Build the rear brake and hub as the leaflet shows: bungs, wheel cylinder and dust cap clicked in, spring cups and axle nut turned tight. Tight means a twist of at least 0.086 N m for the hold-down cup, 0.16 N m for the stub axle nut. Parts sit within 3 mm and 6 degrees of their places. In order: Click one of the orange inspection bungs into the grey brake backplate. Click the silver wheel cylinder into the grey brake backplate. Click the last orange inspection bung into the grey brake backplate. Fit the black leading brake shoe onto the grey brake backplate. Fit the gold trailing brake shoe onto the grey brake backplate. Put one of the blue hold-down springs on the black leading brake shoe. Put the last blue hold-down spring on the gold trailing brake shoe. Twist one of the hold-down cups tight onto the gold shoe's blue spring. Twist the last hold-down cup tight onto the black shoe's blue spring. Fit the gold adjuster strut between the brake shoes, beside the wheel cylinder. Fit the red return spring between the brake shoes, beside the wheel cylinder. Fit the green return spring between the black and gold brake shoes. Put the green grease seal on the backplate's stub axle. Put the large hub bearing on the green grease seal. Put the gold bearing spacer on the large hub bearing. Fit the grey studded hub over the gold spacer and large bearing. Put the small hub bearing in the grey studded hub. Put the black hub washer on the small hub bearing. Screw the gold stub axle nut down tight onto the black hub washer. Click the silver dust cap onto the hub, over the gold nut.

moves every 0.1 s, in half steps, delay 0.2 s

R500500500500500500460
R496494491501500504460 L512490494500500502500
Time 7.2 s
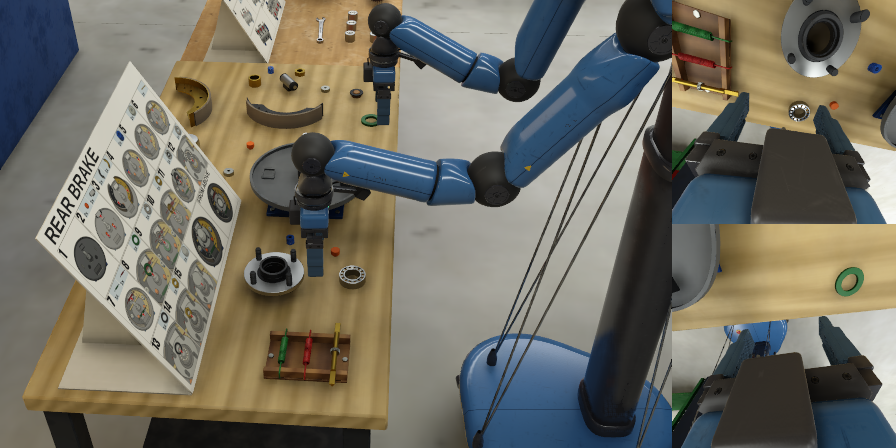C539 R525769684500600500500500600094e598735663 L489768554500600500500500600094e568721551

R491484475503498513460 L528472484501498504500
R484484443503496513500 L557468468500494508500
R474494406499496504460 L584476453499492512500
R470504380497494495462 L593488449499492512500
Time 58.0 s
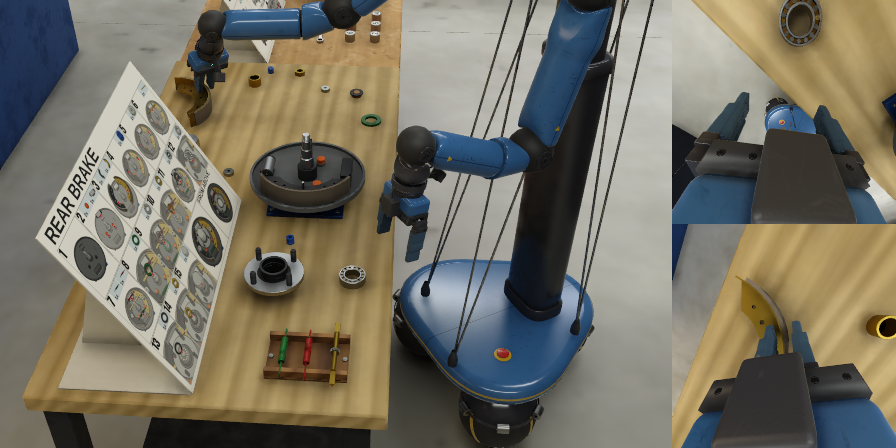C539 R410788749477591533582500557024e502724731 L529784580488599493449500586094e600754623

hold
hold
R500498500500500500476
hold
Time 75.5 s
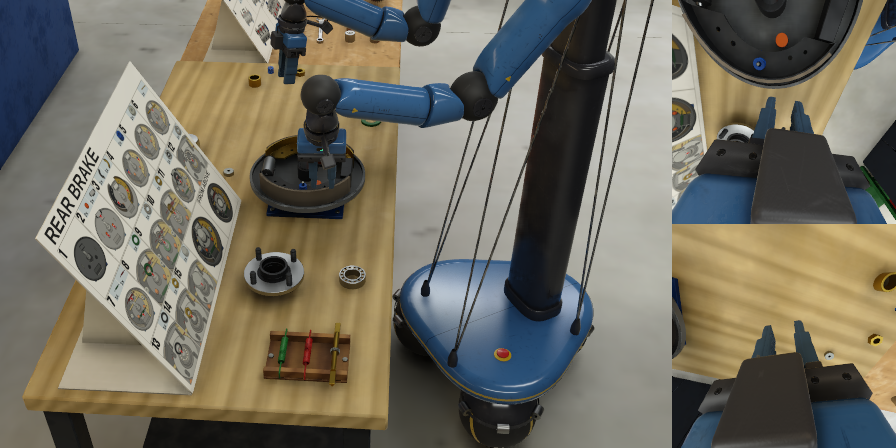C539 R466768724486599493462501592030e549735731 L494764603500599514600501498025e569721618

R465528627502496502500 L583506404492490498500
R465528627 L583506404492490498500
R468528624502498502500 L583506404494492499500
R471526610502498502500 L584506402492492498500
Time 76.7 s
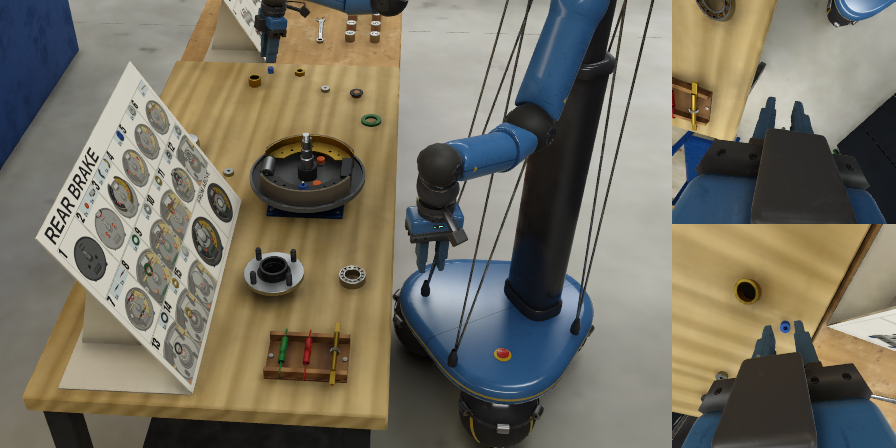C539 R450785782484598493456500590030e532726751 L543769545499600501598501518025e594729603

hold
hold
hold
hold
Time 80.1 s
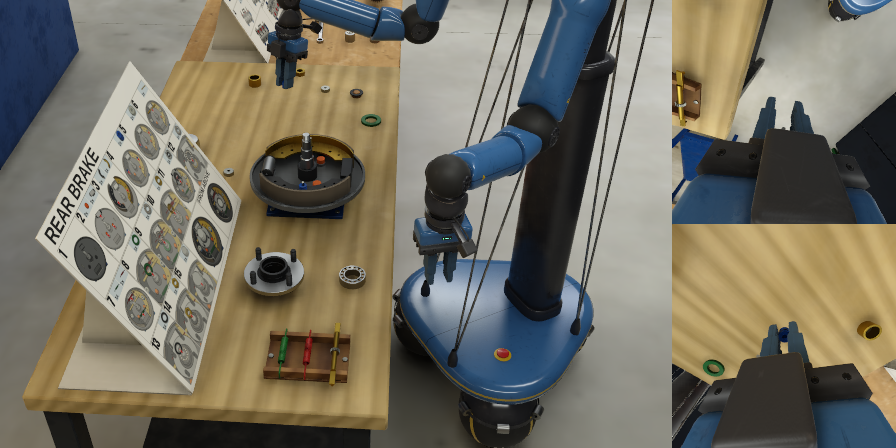C539 R466776726489599487420499560015e550735732 L546772542499600500598501519025e595729603

R536474367498468500500
R534474368498466500500
R533474370498466500500
R535474373500468500500
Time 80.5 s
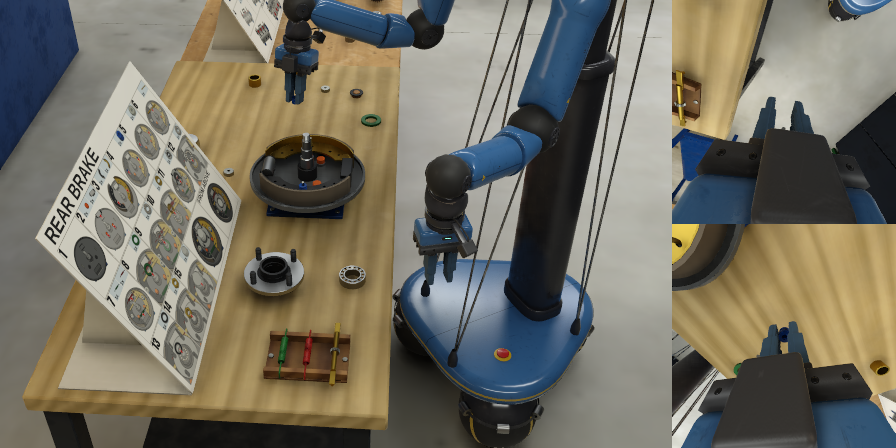C539 R474770697493599484408499539015e552736726 L546772542499600500598501519025e595729603

R532480386500472500500
R526490403498476498500
R518506430498484498500
R512518458498490500500
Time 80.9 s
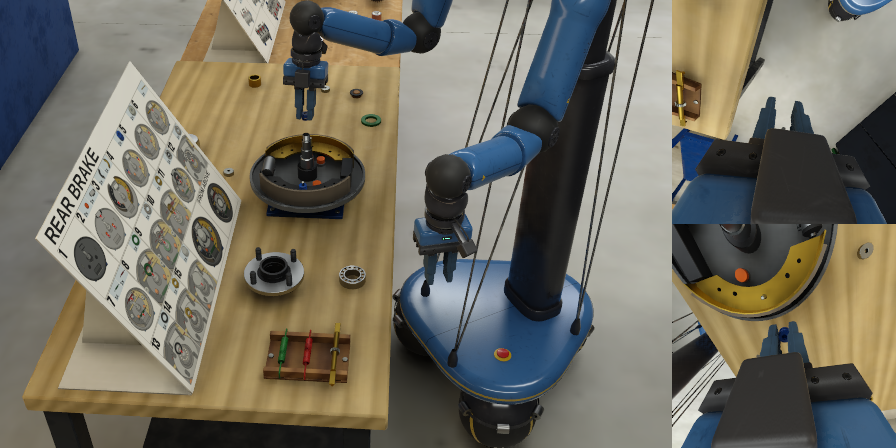C539 R481765671496599484401499516015e549734717 L546772542499600500598501519025e595729603

R506518481
R501514494
hold
hold
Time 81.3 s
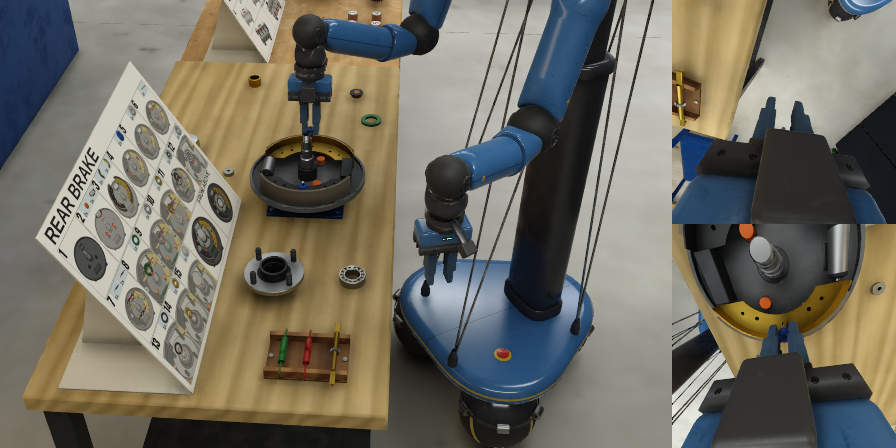C539 R484768660499598483400500508015e547733714 L546772542499600500598501519025e595729603

hold
hold
hold
hold
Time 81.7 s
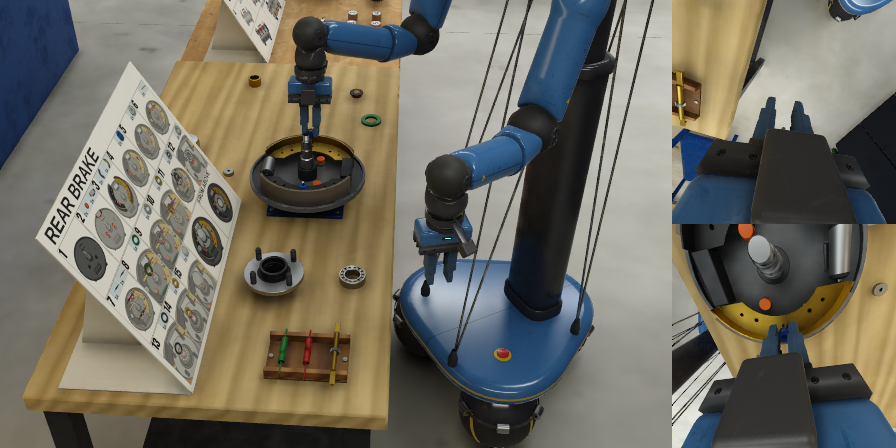C539 R484769660499598483400500508015e548733714 L546772542499600500598501519025e595729603

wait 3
R500502500
R500504500
R500508500
R502512500
R502510500
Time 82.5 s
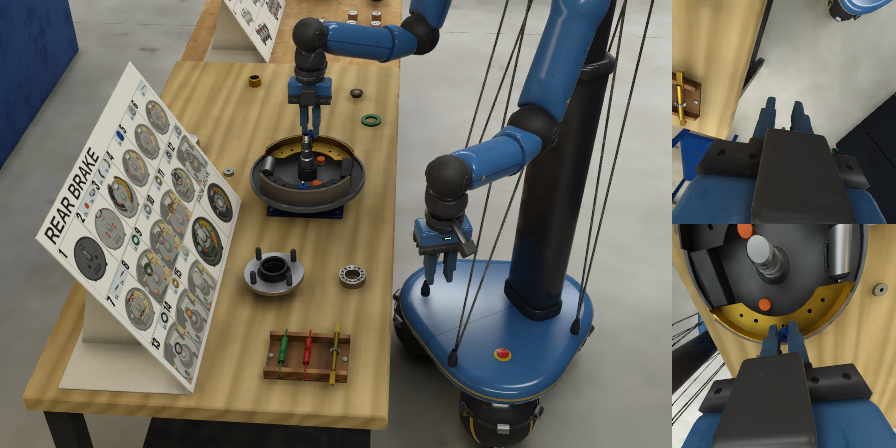C539 R483769660498598482400500508015e548733714 L546772542499600500598501519025e595729603

hold
hold
hold
R500512500
R500526502
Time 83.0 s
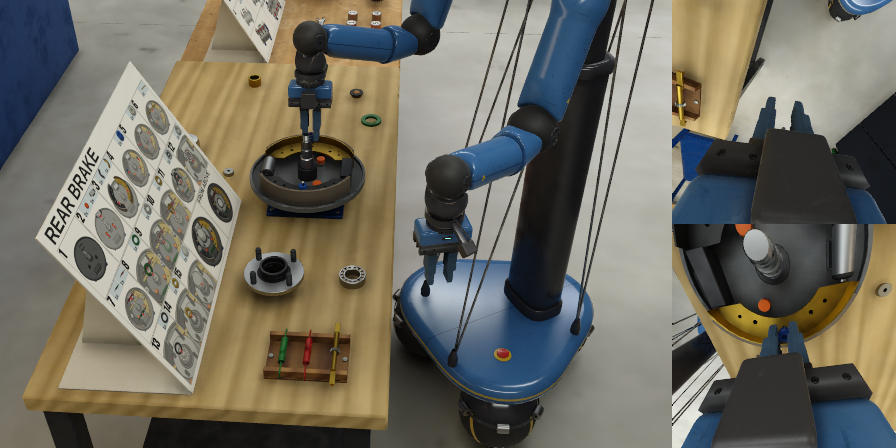C539 R484771660499598483400500508015e548733714 L546772542499600500598501519025e595729603

R500524502
R500514500
R500506500
hold
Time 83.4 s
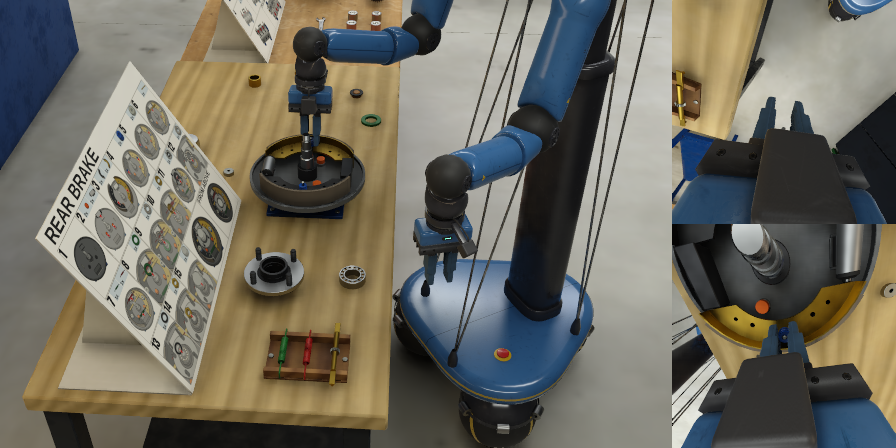C539 R483775660499598482400500508015e549734715 L546772542499600500598501519025e595729603

hold
R502500500500498500510
hold
hold
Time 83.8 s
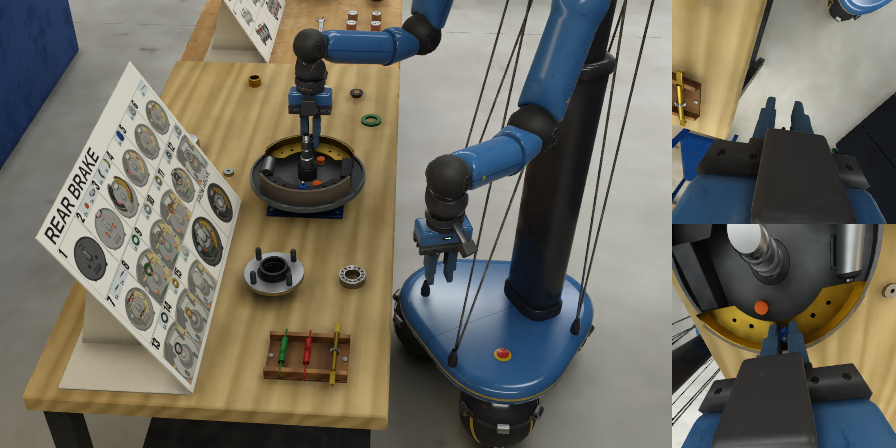C539 R483776660498598482400500508015e549734715 L546772542499600500598501519025e595729603

R500498500
hold
hold
hold
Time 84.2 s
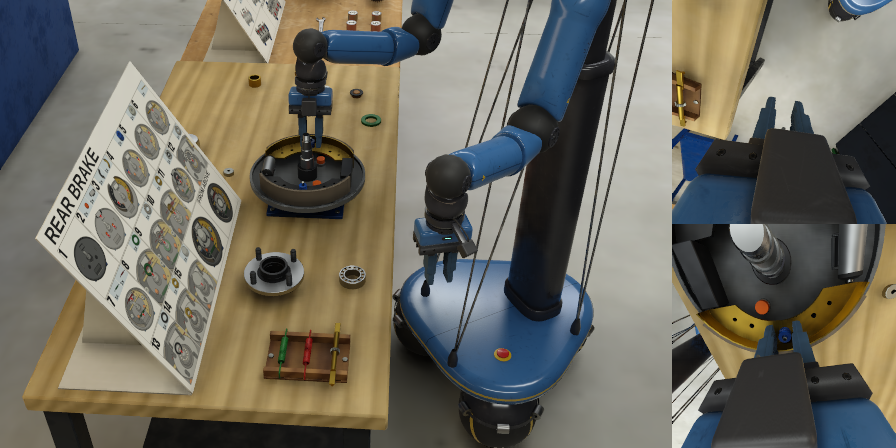C539 R484775660499598482400500507025e549734715 L546772542499600500598501519025e595729603

R500466500
R500440500
R500454500
hold
hold
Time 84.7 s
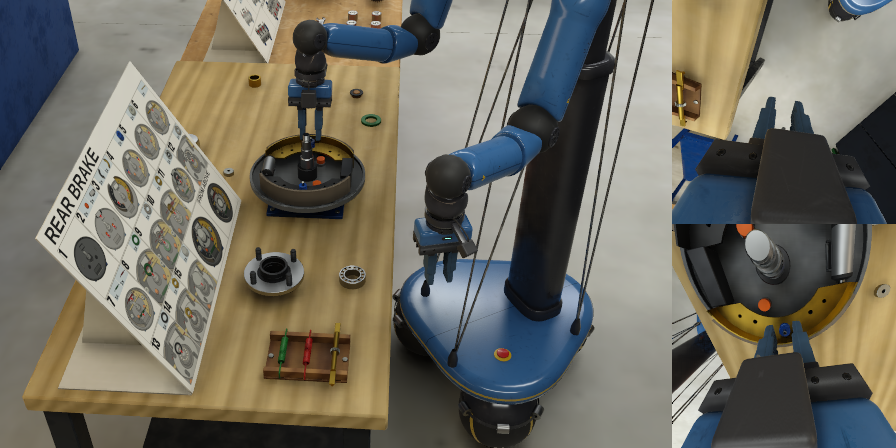C539 R483769660498598482400500507025e548733714 L546772542499600500598501519025e595729603

hold
hold
R501490521502500500513
R504482546
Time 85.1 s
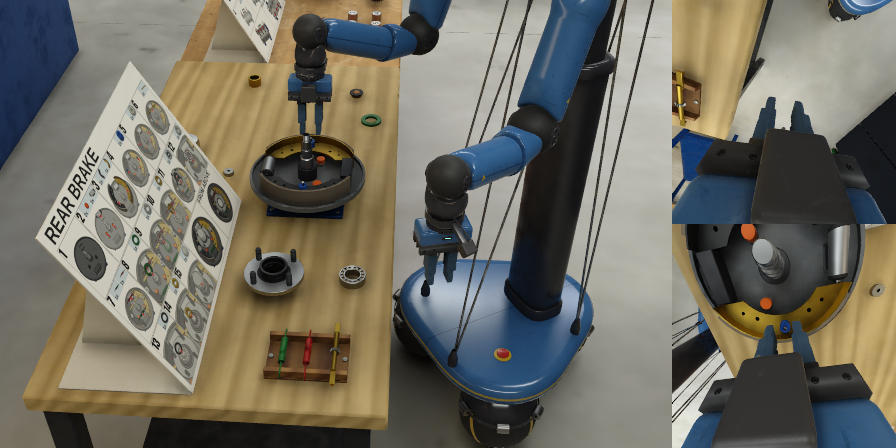C539 R484767660499598482400500507025e547733714 L546772542499600500598501519025e595729603

R505494577504502499500
R507512604506500499500
R508522619506500499500
R509524623506500499500
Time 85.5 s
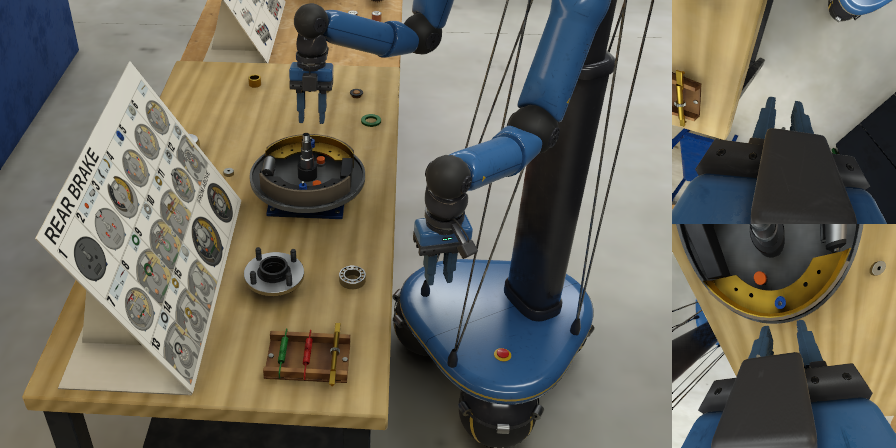C539 R484766672499599485400500508038e550734717 L546772541499600500598501519025e595729603

R509526623506500499500
R509528623508500500500
R507528623508500500500
R507526625508500500500
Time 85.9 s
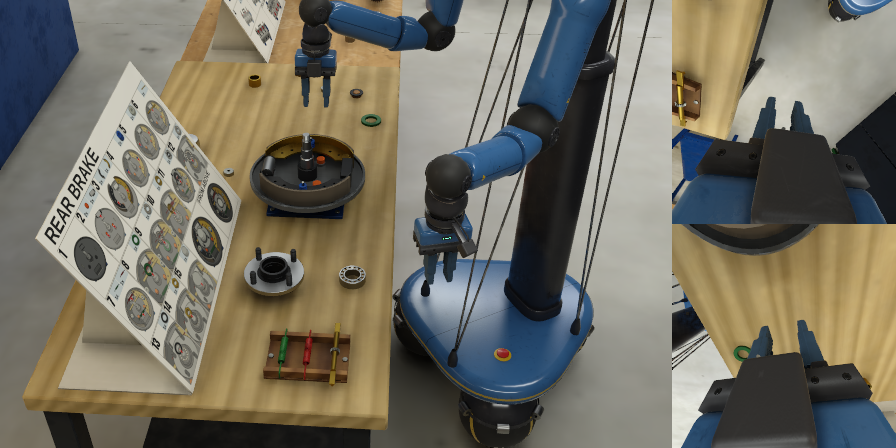C539 R486771699499599489400500507038e559737727 L546772542499600500598501519025e595729603

R509526625508500500500
R509528625508500500500
R508526621508500500500
R507524614508500500500
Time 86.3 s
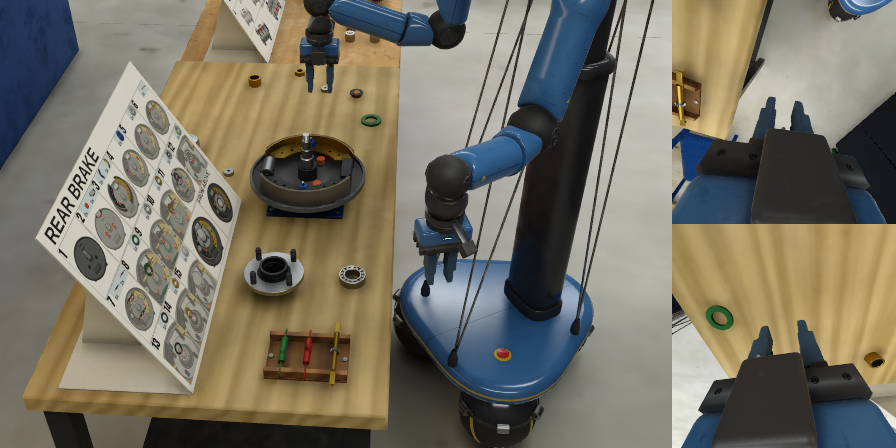C539 R488777726499600494400500507038e566738731 L546772542499600500598501519025e595729603

R506524600508500500500
R504524583
R501526558504500501500
R500526535504500501500
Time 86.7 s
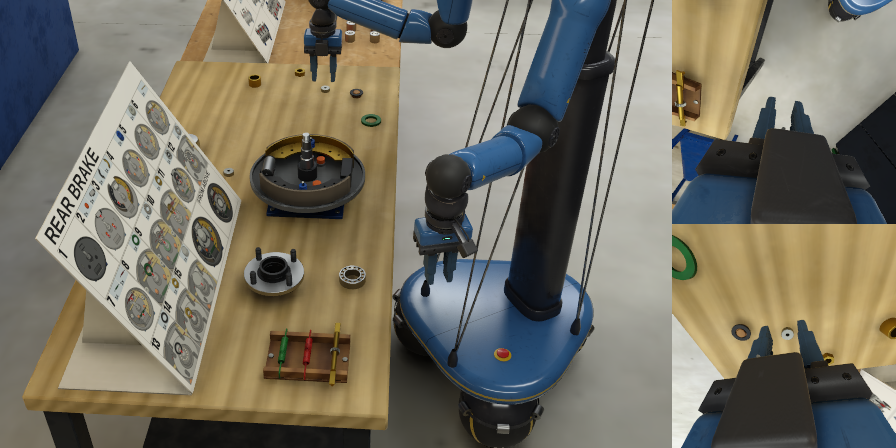C539 R490782750500600498400500507038e567738733 L546772542499600500598501519025e595729603

R500520518
R500512508
hold
hold
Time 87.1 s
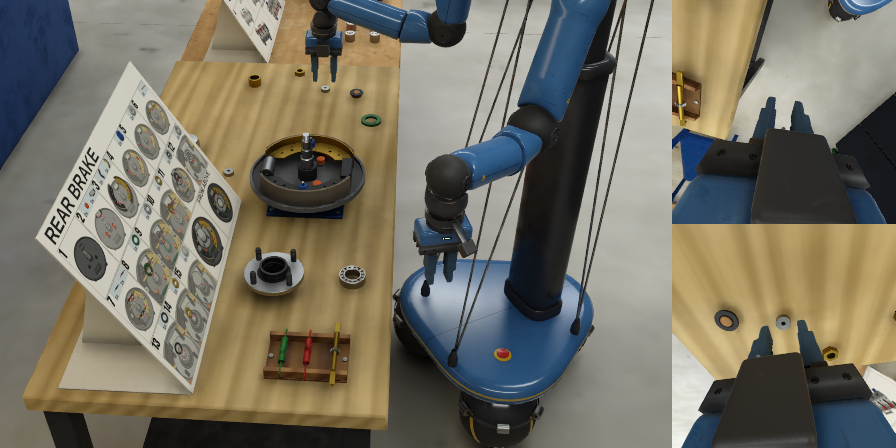C539 R490787757500600499400500507038e566738733 L546772542499600500598501519025e595729603

hold
hold
R500520500
R502536500
R504534501
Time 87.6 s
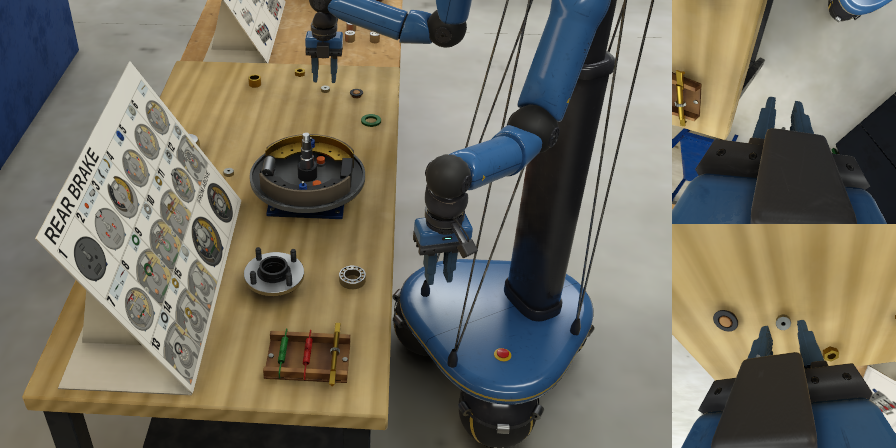C539 R490788757499600500400499507038e566738733 L546772542499600500598501519025e595729603

R502522500
R500512500
hold
hold
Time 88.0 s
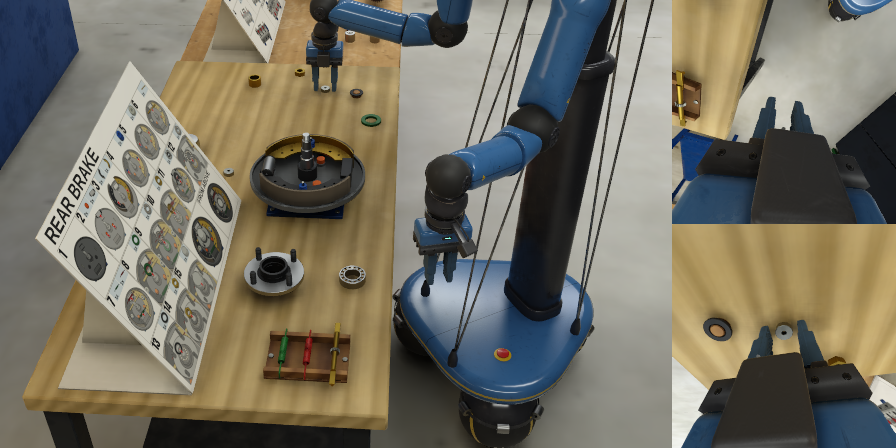C539 R490795757500600500400500507038e567738733 L546772542499600500598501519025e595729603

hold
R500500500500500500462
hold
hold
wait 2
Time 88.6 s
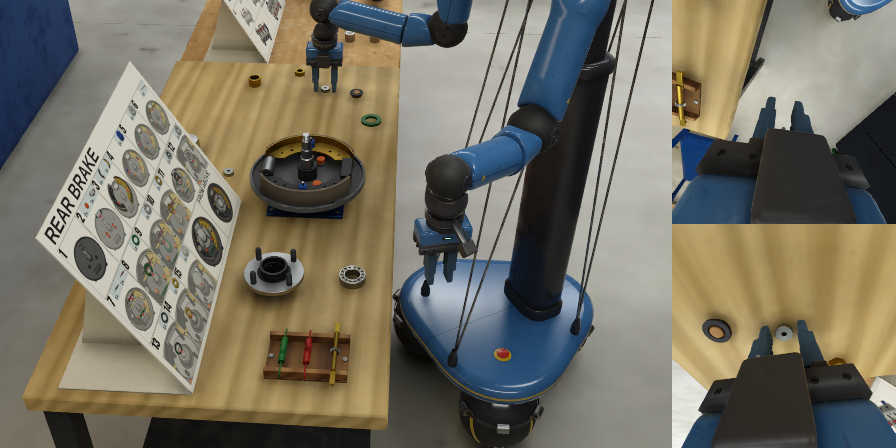C539 R490795757500600500400500507035e567738733 L546772542499600500598501519025e595729603

hold
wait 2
R500488500
R501474494
R500458465500498500500
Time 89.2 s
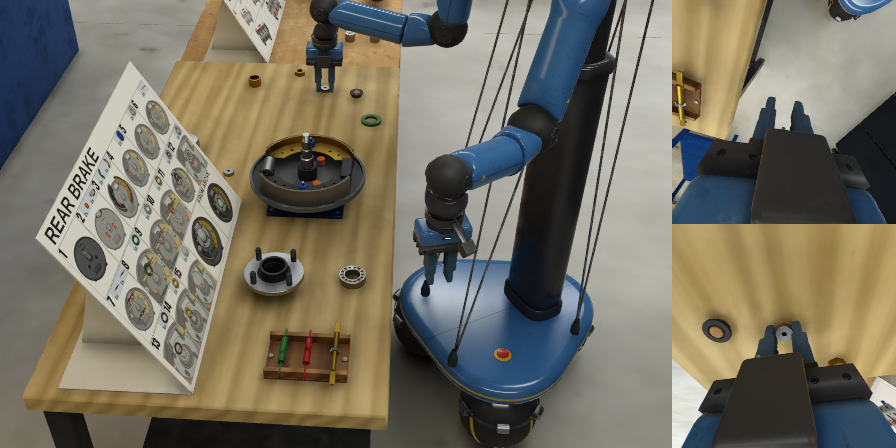C539 R490795757500600500400500507024e567738733 L546772542499600500598501519025e595729603

R495448431500494500500
R492452398500492498500
R491460375500490498500
R489464366498490500500
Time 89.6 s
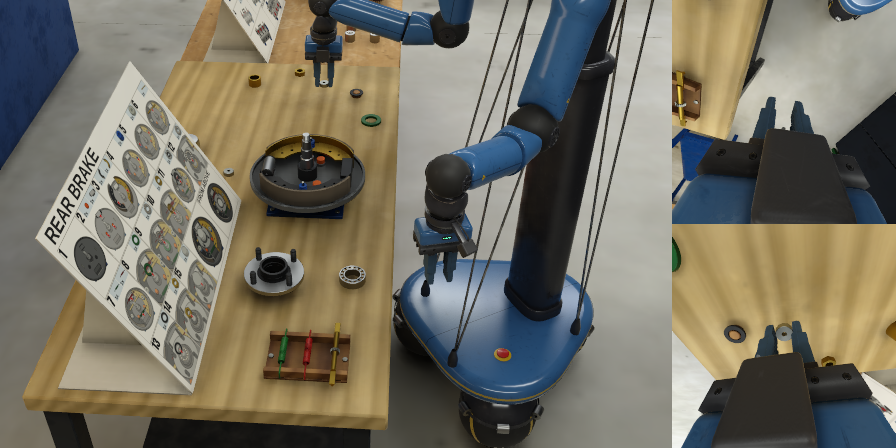C539 R490785746499600501400499505024e568738732 L546772542499600500598501519025e595729603

R489466366498490500500
R491466367498488500500
R491466367498488500500
R489466366496490501500
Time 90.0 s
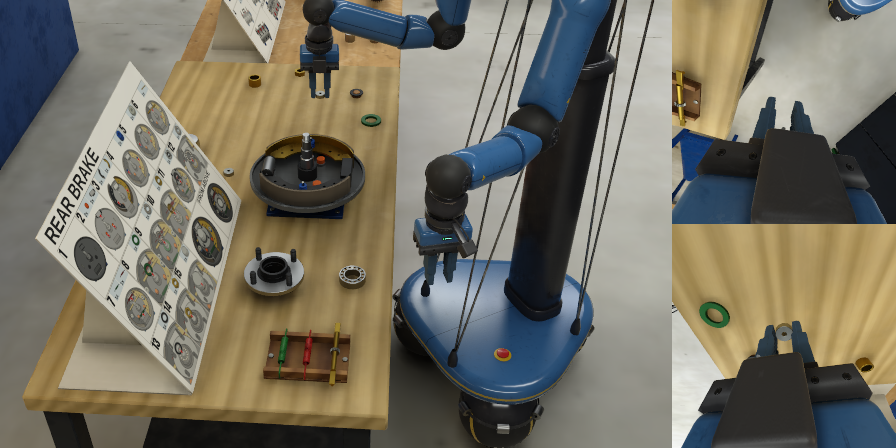C539 R488778717500600501400500497024e565738730 L546772542499600500598501519025e595729603

R487466366495490503500
R489466366495490503500
R491466369497490503500
R492472381498490502500
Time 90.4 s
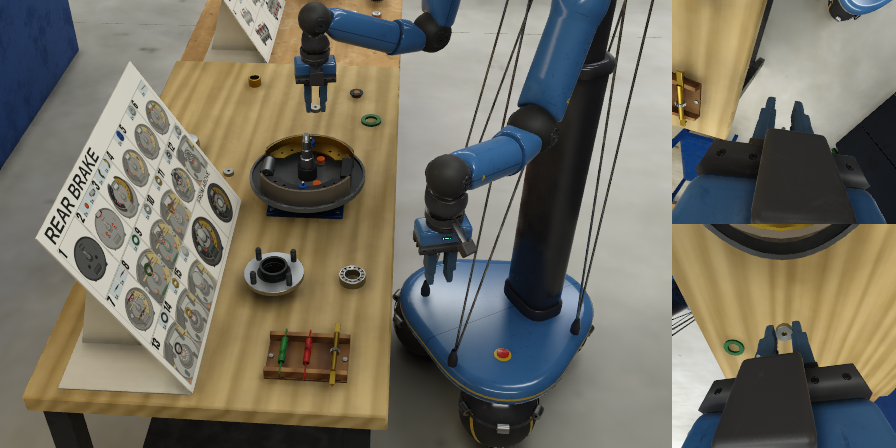C539 R485770689498600500401498489024e556736724 L546772542499600500598501519025e595729603

R492484400498492498500
R495502429501494496500
R498514454
R499516479500500498500
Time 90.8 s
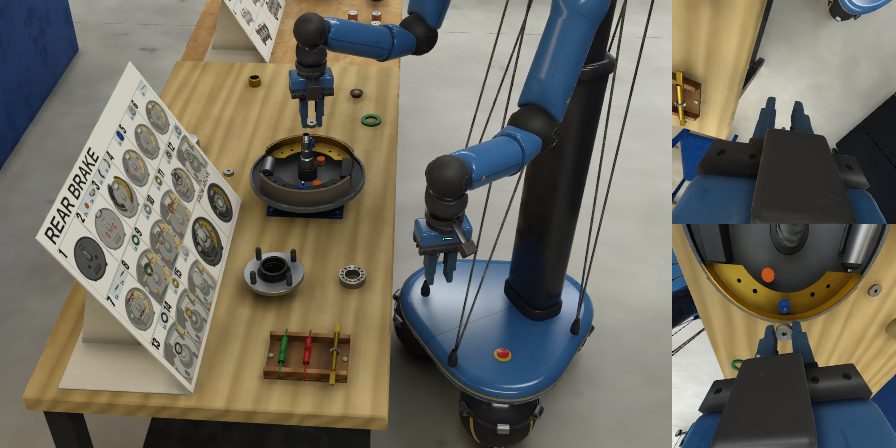C539 R484766665498600499402498482024e546732712 L546772542499600500598501519025e595729603

R499512496
R500508500
hold
hold
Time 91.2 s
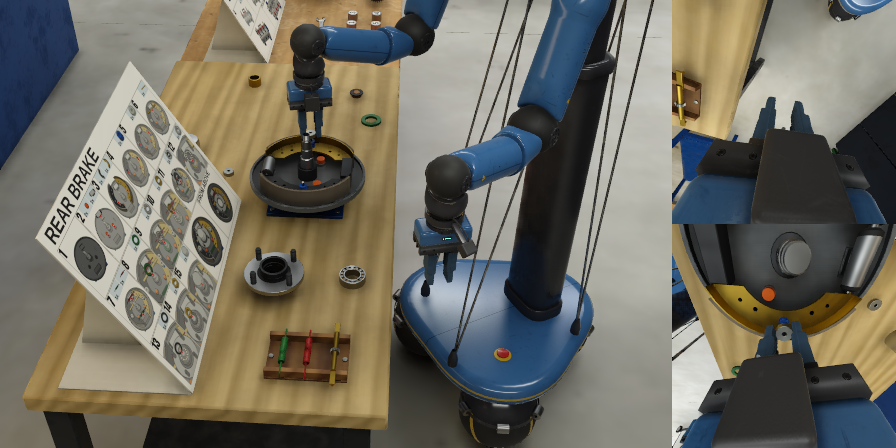C539 R483769661500600500402500482024e544731708 L546772542499600500598501519025e595729603

hold
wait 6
R502500502
R502506502
R500514502
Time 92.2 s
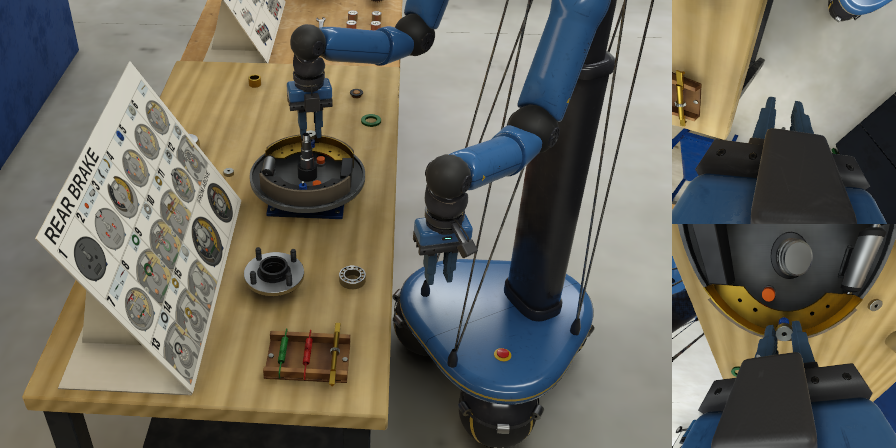C539 R484769660500600500402500482024e544731709 L546772542499600500598501519025e595729603

R500514500
R500510500
hold
hold
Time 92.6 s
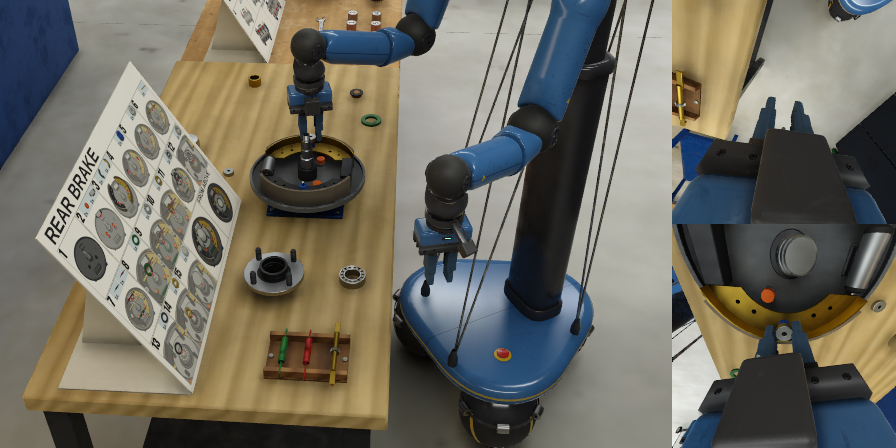C539 R484772661500600500402500482024e545731709 L546772542499600500598501519025e595729603

R502504500500542500500
R502504500500586500500
R502502500500602500500
R502502500500604500500
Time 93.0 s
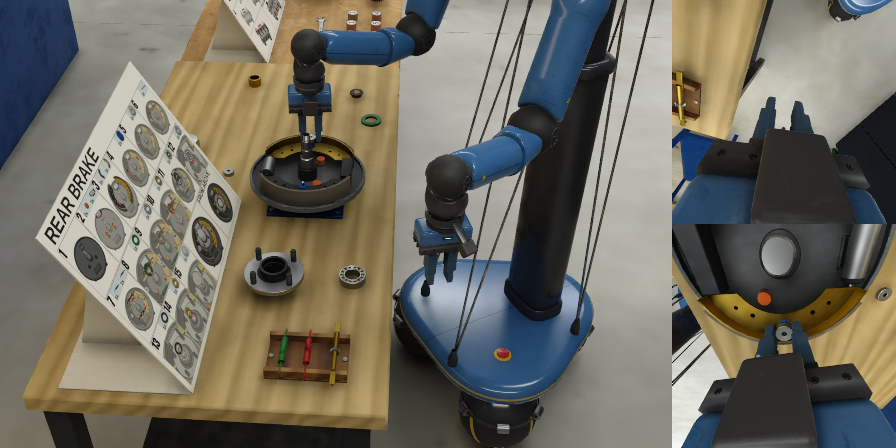C539 R484772661500600500400500503024e545731709 L546772542499600500598501519025e595729603

R502502500500604500500
R502502500500604500500
R502502500500604500500
R502502500500604500500
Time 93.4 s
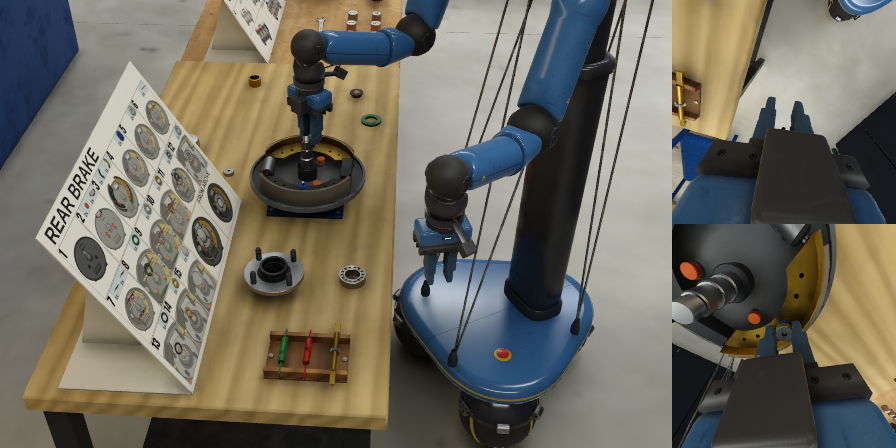C539 R484772661500600500431500573024e545731709 L546772542499600500598501519025e595729603

R502500500500604500500
R502500500500596500500
R502500500500560500500
hold
